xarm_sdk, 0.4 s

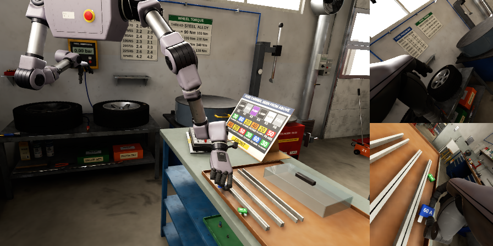R -211 -615 20, -11 12 -99, -93 -35 6, 8, tips 15 28 108, 22 60 109, 5 44 66, -12 41 59, -27 38 54. L 408 288 310, 47 8 -88, -88 10 -46, 96, tips 15 12 123, 26 -105 124, 5 -106 125, -16 -106 122, -40 -102 103. Base. Camera -1004 -588 508, 94 14 -29, 17 -98 5
right.set_servo_cartesian([-211.2, -614.8, 19.9, 176.3, 9.0, -69.8])
right.set_gripper_position(75)
right.move_thumb(14.8, 28.3, 108.0)
right.move_index(22.0, 59.7, 108.7)
right.move_middle(5.0, 43.8, 66.3)
right.move_ring(-11.5, 41.2, 59.2)
right.move_little(-27.3, 38.2, 53.6)
left.set_servo_cartesian([407.9, 288.1, 310.1, -152.1, 6.8, -93.0])
left.set_gripper_position(850)
left.move_thumb(15.0, 12.0, 123.1)
left.move_index(25.9, -105.4, 124.4)
left.move_middle(5.0, -106.2, 125.3)
left.move_ring(-16.1, -106.3, 121.7)
left.move_little(-39.7, -102.0, 103.2)
base.move(0.0, 0.0, 0.0)

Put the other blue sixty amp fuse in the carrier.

right.set_servo_cartesian([-211.1, -615.1, 40.8, 176.3, 9.1, -69.8])
right.set_gripper_position(0)
right.move_thumb(15.8, 33.8, 106.7)
right.move_index(22.1, 56.5, 108.1)
right.move_middle(5.0, 44.8, 64.8)
right.move_ring(-11.6, 42.5, 57.0)
right.move_little(-27.4, 39.5, 52.4)
left.set_servo_cartesian([407.9, 288.0, 309.9, -152.1, 6.8, -93.0])
base.move(0.2, 0.1, 0.0)
